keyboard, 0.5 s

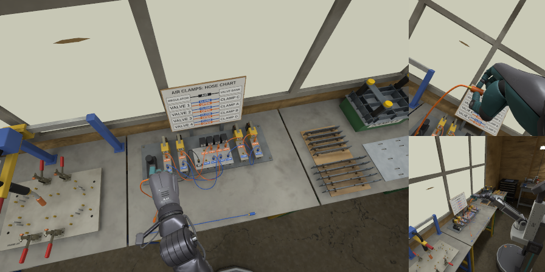R -167 621 186, -32 77 55, -15 -62 77, 0, tips 17 36 104, 19 60 105, 7 33 70, -8 29 64, -17 31 56. Base. Camera 1165, -2 88 47, 100 2 0

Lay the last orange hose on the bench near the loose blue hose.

> d45 f26 w8 k4 l1
